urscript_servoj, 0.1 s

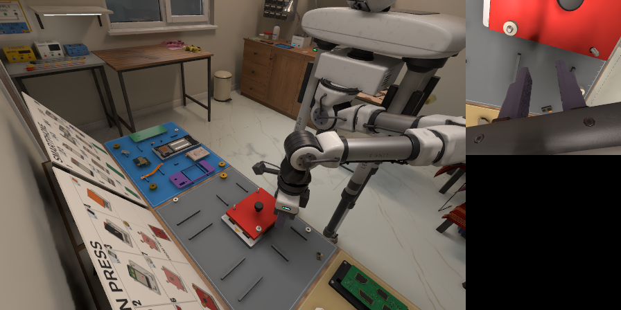R joints -80 107 87 124 74 83 17, 618 107 80, 0 0 -100, -88 -48 0, 29. Torso joints 528. Base. Camera 975 260 556, -57 -55 -61, -73 68 7
servoj([-1.3888, 1.8668, 1.5117, 2.1663, 1.2932, 1.4548, 0.3037])
rq_move(187)
set_torso([0.528])
set_base([0.000, 0.000, 0.0000])

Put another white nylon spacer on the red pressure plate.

servoj([-1.5379, 1.9083, 1.5031, 2.2549, 1.2658, 1.4122, -0.0401])
set_base([0.000, 0.000, 0.0001])
